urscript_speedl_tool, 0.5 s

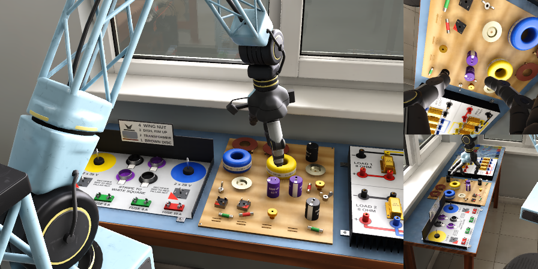R 156 680 1040, 14 99 1, -8 1 100, 64, tips 0 -51 176, 30 125 157, 0 37 178, -30 125 157. Base. Camera 841, -2 52 85, 100 4 0

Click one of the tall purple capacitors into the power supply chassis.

speedl(in_tool([0.020, 0.000, 0.132, 0.00, 0.00, 0.00]), a=5)
rq_move(179)
set_thumb([0.000, 0.016, -0.002])
set_index([0.000, -0.013, 0.011])
set_middle([0.000, -0.015, -0.004])
set_ring([0.000, -0.013, 0.011])
set_base([0.000, 0.000, 0.000])
